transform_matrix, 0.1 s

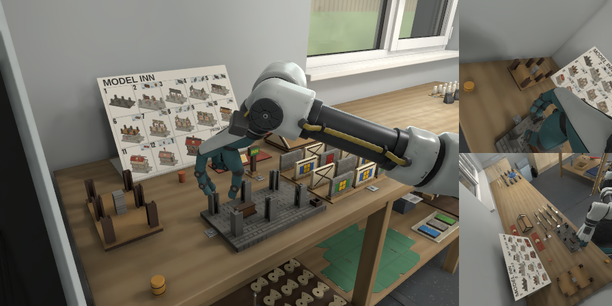R 511 -275 109, -1 -2 -100, 98 -21 0, 33, tips 15 23 124, 24 71 126, 7 71 126, -10 40 66, -21 39 60. Base. Camera 349 199 400, 26 -88 -40, -96 -28 -2
matrix: 0.214 0.977 -0.009 0.511 0.977 -0.214 -0.020 -0.275 -0.022 -0.005 -1.000 0.109; gripper: 0.033; thumb: 0.015 0.023 0.124; index: 0.024 0.071 0.126; middle: 0.007 0.071 0.126; ring: -0.010 0.040 0.066; little: -0.021 0.039 0.060
base: 0.000 0.000 0.000

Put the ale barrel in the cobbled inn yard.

matrix: -0.019 1.000 0.001 0.524 1.000 0.019 -0.013 -0.242 -0.013 0.000 -1.000 0.108; thumb: 0.015 0.023 0.125; index: 0.024 0.070 0.126; middle: 0.007 0.071 0.125
